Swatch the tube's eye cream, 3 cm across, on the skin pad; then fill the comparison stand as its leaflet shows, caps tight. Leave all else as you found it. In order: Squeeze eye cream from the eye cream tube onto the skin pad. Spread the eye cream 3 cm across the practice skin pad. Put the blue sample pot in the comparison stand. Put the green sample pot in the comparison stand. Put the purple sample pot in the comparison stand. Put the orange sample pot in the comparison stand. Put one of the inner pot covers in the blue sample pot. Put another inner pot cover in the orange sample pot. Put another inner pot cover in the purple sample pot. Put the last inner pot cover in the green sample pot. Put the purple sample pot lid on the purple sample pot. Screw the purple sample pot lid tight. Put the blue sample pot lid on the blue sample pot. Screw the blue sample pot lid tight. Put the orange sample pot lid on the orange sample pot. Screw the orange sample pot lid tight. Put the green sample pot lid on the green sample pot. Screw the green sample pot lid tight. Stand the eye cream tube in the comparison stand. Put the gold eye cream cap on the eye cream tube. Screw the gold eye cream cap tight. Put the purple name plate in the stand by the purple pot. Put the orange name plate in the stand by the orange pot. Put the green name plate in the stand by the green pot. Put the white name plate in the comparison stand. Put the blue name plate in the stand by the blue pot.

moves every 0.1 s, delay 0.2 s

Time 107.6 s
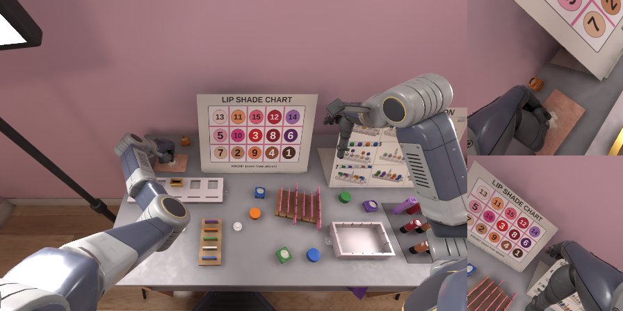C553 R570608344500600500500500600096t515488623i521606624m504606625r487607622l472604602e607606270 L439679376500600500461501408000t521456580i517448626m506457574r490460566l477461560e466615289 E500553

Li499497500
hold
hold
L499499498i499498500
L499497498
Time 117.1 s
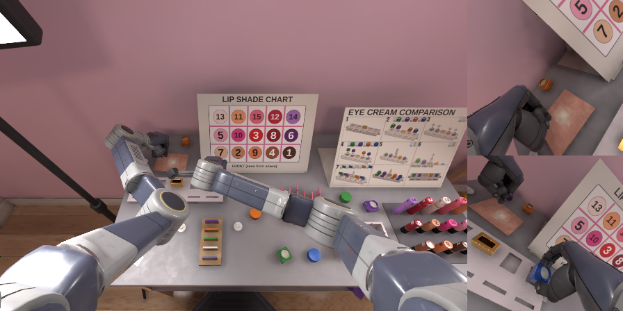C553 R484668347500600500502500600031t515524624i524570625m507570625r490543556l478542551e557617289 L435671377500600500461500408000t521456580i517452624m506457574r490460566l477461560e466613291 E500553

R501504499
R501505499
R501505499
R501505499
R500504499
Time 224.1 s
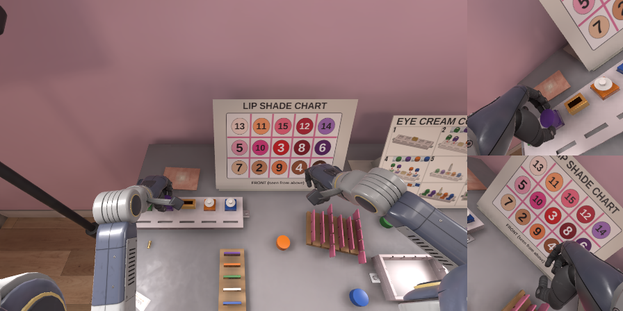C553 R560643322499600500479500598009t517530606i518564608m507543574r490540566l479539560e622596240 L452653319500600500500500400033t515478625i524430625m506430626r490460566l478461560e455633223 E500553

Lt501484497i499504499m500504498r500500497l501500497
Lt501485497i500506499m500506498
Lr500500497l501499497
Li499507499m500507498r500500497
L500499499500503500500l500500498
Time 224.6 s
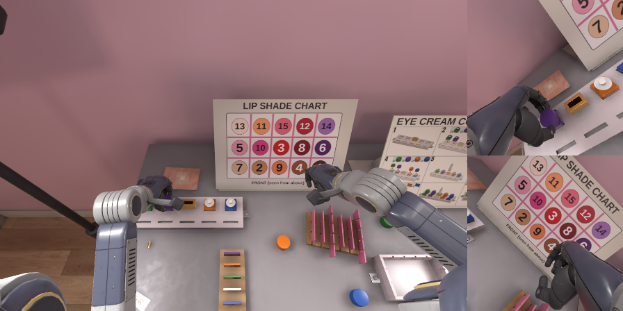C553 R560643322499600500479500598009t517530606i518564608m507543574r490540566l479539560e622596240 L452653319500600500499500400030t515475624i524430625m506430625r490460563l479461557e455633223 E500553

L500500499500518500500r500500497l500500498
L499501499500534500500
L499501499500541500500r500499497l500499498
L499500499500542499500
L499500500500542499500
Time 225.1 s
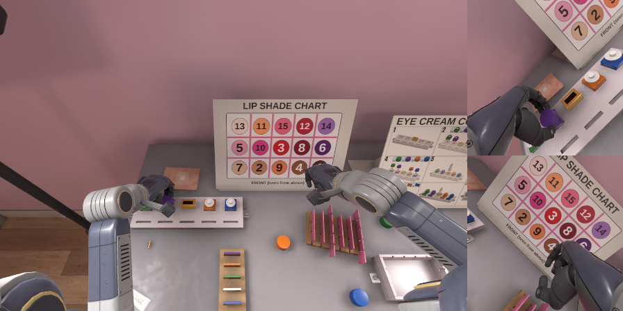C553 R560643322499600500479500598009t517530606i518564608m507543574r490540566l479539560e622596241 L452653319499600500465499406030t515476624i523430625m506430625r491460559l479460554e454634230 E500553

L499500500500542500500t500487497r499499498l500499498
L499500499500542500500
L499500499500539500500t500490498i500505499m500504499r500499499l500500499
L499500499500523500500t500497500i500502500m500502500r500500501l500500501
Lt500501500i500499500m500499500r501501501
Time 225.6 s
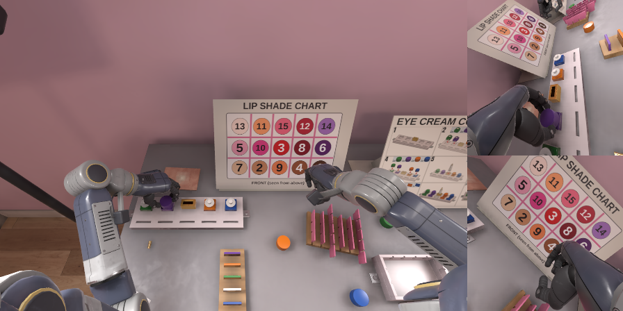C553 R560643322499600500479500598009t517530606i518564608m507543574r490540566l479539560e622596240 L452653319500600500408500460030t516476624i523430625m506431625r490459556l478459551e448634250 E500553

L500500499500498500500t500502500i500498500m500498500l500500501
L500500499500491500500t500503500i500497500m500497500
L500500499500473500500t500504500i500496500m500496500
L500499499500456500500
L500499498500448500500r499500503l500500502
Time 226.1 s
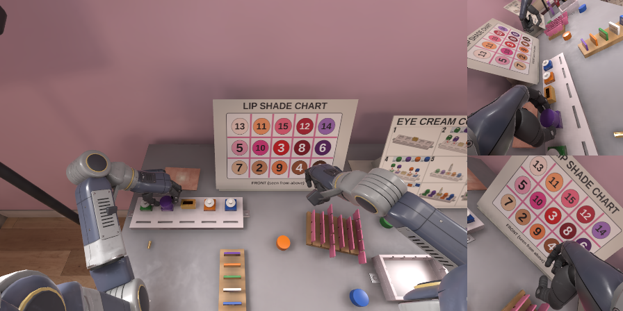C553 R560643321499600500479500598009t517530606i518564608m507543574r490540566l479539560e622596240 L452653319500600500408500461036t516479624i524427626m506428625r491459557l478459552e449635246 E500553

L499499499500447501500t500499500i500501500m500501500r499501504l501503503
L499499499501449501500l501502504
L500499500501452500500t499497500i500503500m501502500r500500506l501501506e507494467
L500499500501467500500t499495500i500506500m501505500
L500499500501486500500l500500503
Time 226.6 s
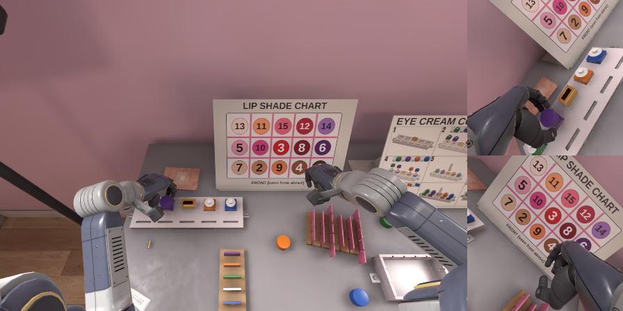C553 R560643322499600500479500598009t517530606i518564608m507543574r490540566l479539560e622596241 L452653319500600499478499402039t516480624i524426626m506426625r490460561l479461556e455633224 E500553

Lt500495500i500505500m500505500
Lt501496499i500502499m500501499
Lt501490498i499504499m499502499r500500498l500500498
Lt502485496i499506498m499505498r500500497l501500497
Li499507498
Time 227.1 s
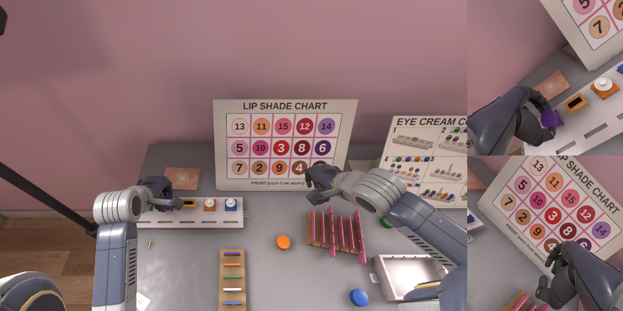C553 R560643322499600500479500598009t517530606i518564608m507543574r490540566l479539560e622596240 L452653319500600500500500400032t515477625i524430626m507430625r490460566l479461560e456633223 E500553

Lt501486497i499509498m500507498r500500497l501499497
L499500499500502500500t501486497i499510498r500500497
L499500499500517500500t501484496m500508498l500500498
L499501499500536500500i499510498r500500497l500500498
L499501499500541500500l500500498
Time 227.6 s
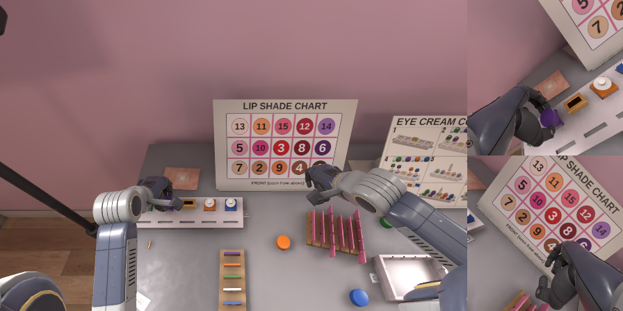C553 R560643322499600500479500598009t517530606i518564608m507543574r490540566l479539560e622596240 L452653319500600500495500400030t515476624i524430625m506431625r490460561l479460555e456633224 E500553

L499500499500535500500
L500500499500531500500r500499498l500499498
L500500499500529500500
L500500499500527500500t497483496m501506498
L500500499500524500500t496483496r499499499l500499499
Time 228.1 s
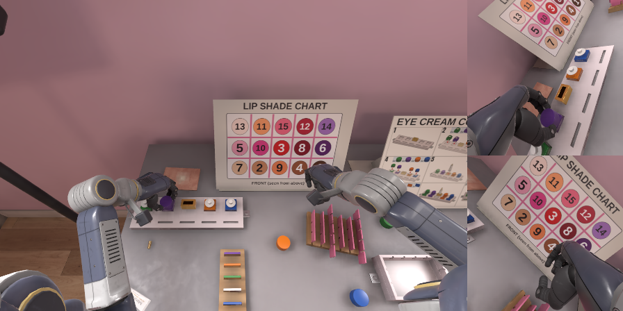C553 R560643322499600500479500598009t517530606i518564608m507543574r490540566l479539560e622596240 L452653319500600500434500425030t518476624i524430625m505432625r490459558l479460552e452635238 E500553

L500500498500516500500
L500500498500507500500t492484495r499499499
L499500499
Lt491484496r500498499
hold
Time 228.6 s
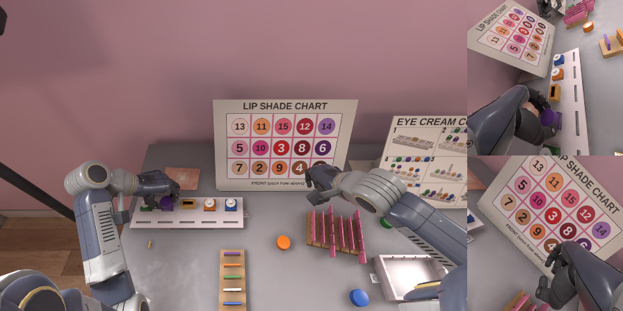C553 R560643321499600500479500598009t517530606i518564608m507543574r490540566l479539560e622596240 L452653319500600500415500447029t520475624i524431625m506431625r490458556l478458551e450635244 E500553

L499500499500508500500t490484496
L499500500500520500500
L499500500500520499500t489485495
L499500500500510499500
L499500500500503500500
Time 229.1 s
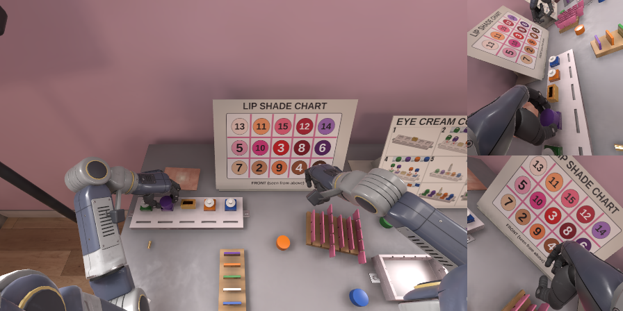C553 R560643322499600500479500598009t517530606i518564608m507543574r490540566l479539560e622596240 L452653319500600500407500463029t520475624i524431625m506431625r490457556l478458551e448634249 E500553

hold
Lt492486496i499508498
R500495500 Lt495493498i500504499m500504499
R501489501 L499500501501500500500t500501500i500499500m500499500
R503481503 Lt500502500i500498500m500498500
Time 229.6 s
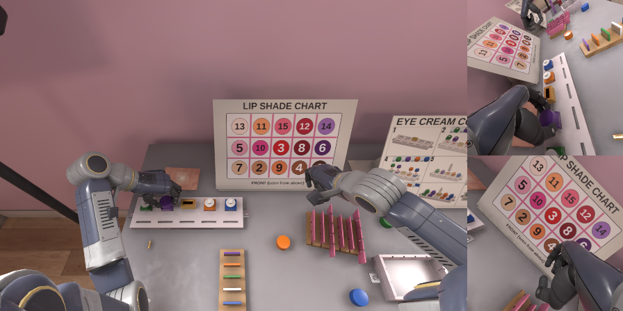C553 R560643322499600500480500598009t517530606i518564608m507543574r490540566l479539560e622596241 L452653319500600500406500467028t520475624i524432625m506430625r490457556l478458551e447634250 E500553

R506473505 L499499500t499503500i500497500m500497500
R510466509e510478512 L499499500t499503500i500496500m500496500
R515463514e511474512 Lt497505500i500495500m500496500r500502502l500501501
R521466520 L499498499t496504500r500501504l501503503
R527474524 L499497499t496503500r500502507l501502505
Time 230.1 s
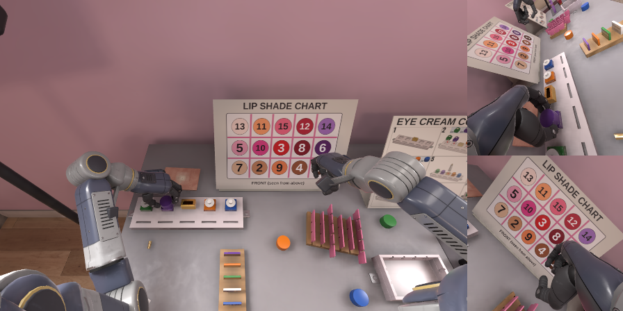C553 R564629325499600500479500598009t517530606i518564608m507543574r490540566l479539560e627586245 L452653319500600500406500467036t520478624i524427625m506426625r490457556l478458551e448634250 E500553

R528484525 L500495499500501500500t497501500l500501503
R525493523 L500493499t498501500r500500504l500500502
R519498518 L505491497500500500500t499502500i500498500m501498500r500500502l500500502
R513499512 L514490492500498500500r500500502
R508499506 L525492486500497500500
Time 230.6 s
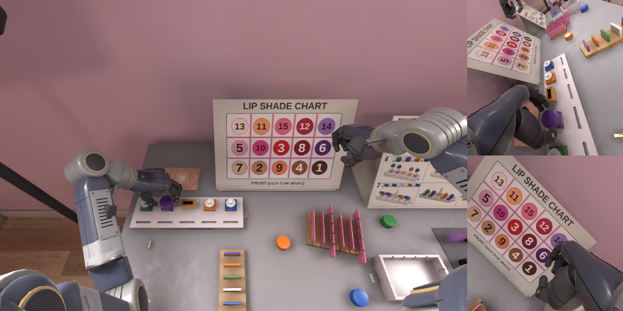C553 R578619338499600499479500598009t517530606i518564608m507543574r490540566l479539560e628580249 L452651319500600500405500468043t516482624i524424625m506424625r490459563l478461556e447634250 E500553

R503499501 L536495482500497500500m500499500r500500502l501500502
L543497479500496500500r500501501
L546499477500494500500r500501501
L548500476500494499500l500500501
L548500476500493499500
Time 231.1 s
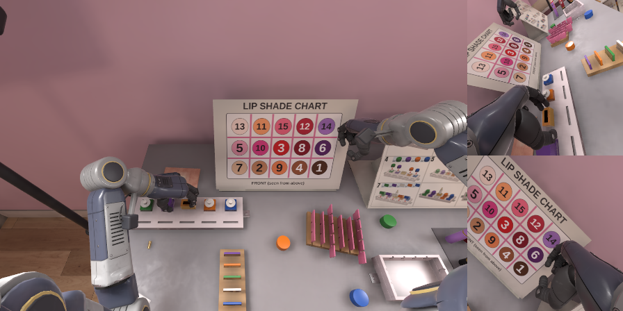C553 R581619341499600500479500598009t517530606i518564608m507543574r490540566l479539560e628580250 L470647310499600500408499462046t515484624i524422625m506422625r490459566l479461559e451635237 E500553

L548499477500493500500
L548499477501493499500
L547500476501492499500
L547500476500492499500
L548499476500492499500
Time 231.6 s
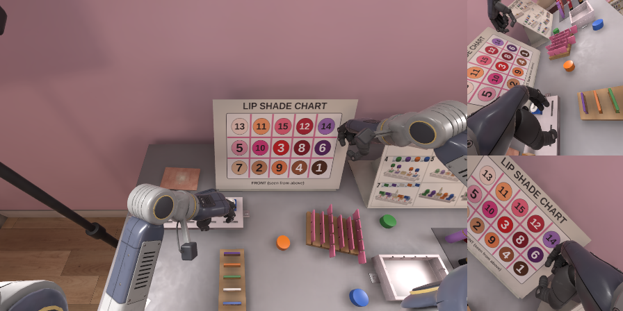C553 R581619341499600500479500598009t517530606i518564608m507543574r490540566l479539560e628580250 L497647298500600500414500449046t515484624i524422625m506422625r490460566l479461559e449633225 E500553

L548500476500491500500
L548500477500491500500
L548499477500492499500
L548499476500492499500
L547500476500491499500
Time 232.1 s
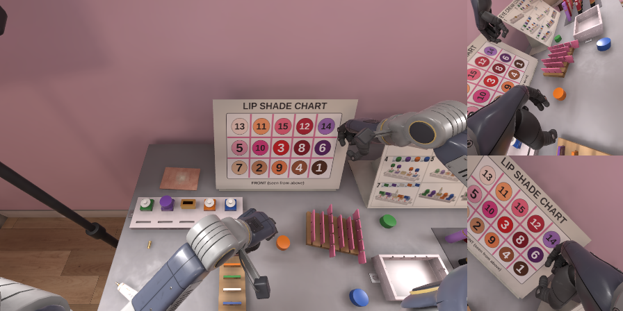C553 R581619341499600500479500598009t517530606i518564608m507543574r490540566l479539560e628580250 L524647286499600500423499437046t515484624i524422625m506422625r490460566l479461559e447635238 E500553

L547500477500492499500
R499499499 L548499477499492499500
L548499476499492499500
L548499476500493499500
L548500476500494499500
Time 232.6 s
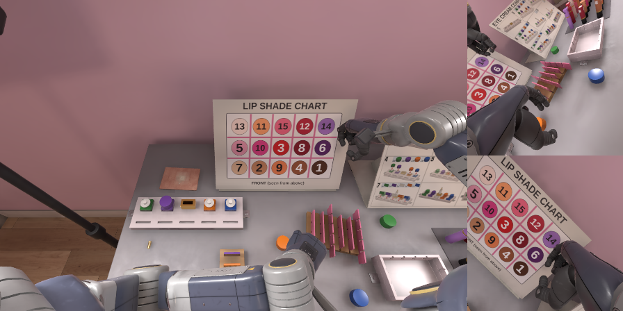C553 R581619341499600500479500598009t517530606i518564608m507543574r490540566l479539560e628580250 L552648273499600500433500425046t515484624i524422625m506422625r490460566l479461559e467629264 E500553

L547500476500494499500
L542503478499495499500
L536507481499496499500
L524511487
L511514494500499500500
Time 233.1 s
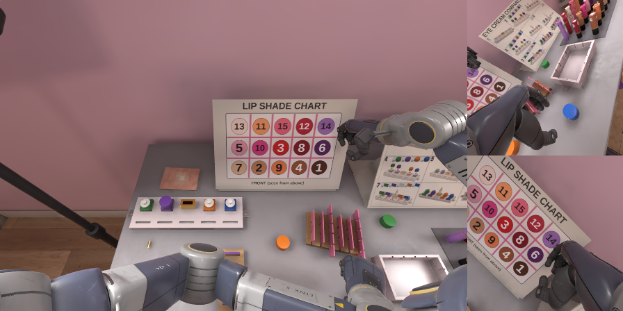C553 R581619341499600500479500598009t517530606i518564608m507543574r490540566l479539560e627580250 L577649261499600500442500418046t515484624i524422625m506422625r490460566l479461559e492618265 E500553

L503511498
hold
L498501500500500499500
hold
hold
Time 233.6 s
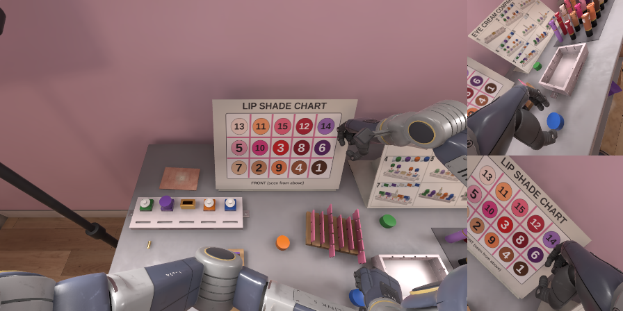C553 R581619341499600500479500598009t517530606i518564608m507543574r490540566l479539560e627580250 L582654258499600500444500417046t515484624i524422625m506422625r490460566l479461559e494617263 E500553

hold
L499503499
L499508499
L499512499
L499513499
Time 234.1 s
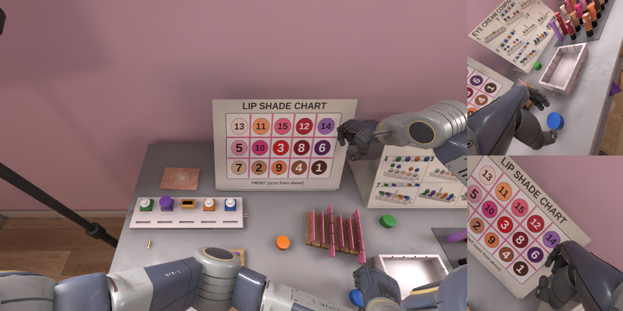C553 R581619341499600500479500598009t517530606i518564608m507543574r490540566l479539560e627580250 L582655258500600500444500417046t515484624i524422625m506422625r490460566l479461559e493618263 E500553

L499511499t500495500i500503500m500502500
L499508499t500498500i500502500m500503500
L499504499t500494500i499503500
L499501499t500501500i500501500m500501500
hold
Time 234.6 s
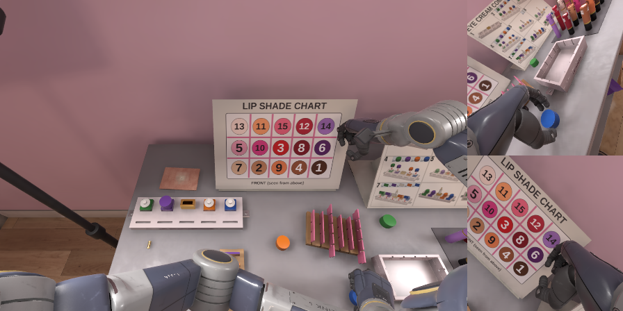C553 R581619341499600500479500598009t517530606i518564608m507543574r490540566l479539560e627580250 L582661259500600500444500417042t515481624i524424625m506424625r490460566l479461559e492619262 E500553

Lt500498500i500504500m500504500
Lt500496500i500505500m500505500
Li500505500m500505500
Lt500496500i500505500m500505500
Lt500499500i500501500m500501500
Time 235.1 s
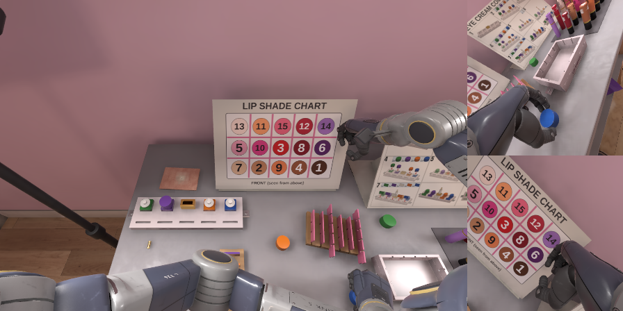C553 R581619341499600500479500598009t517530606i518564608m507543574r490540566l479539560e627580250 L582661259500600500444500417034t515478624i524429626m506429625r490460566l479461559e492619262 E500553

Lt500492499i499503499m500503499r500500499l500500499
Lt501486497i499506498m500505498r500500497l501500497
Lt501484496i499507498m500506497
Lt501484496i499509498m500508497r500500497
Lr500500497l501499497
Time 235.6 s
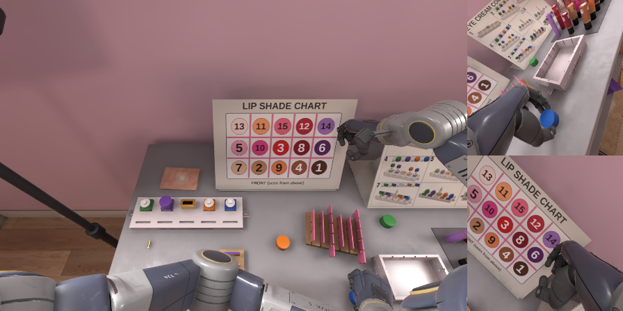C553 R581619341499600500479500598009t517530606i518564608m507543574r490540566l479539560e627580250 L582661259500600500444500417031t515476624i523431625m506430625r490460564l479461558e492619262 E500553

hold
Lr500500497
Lr500500497l500500498
hold
L499497499
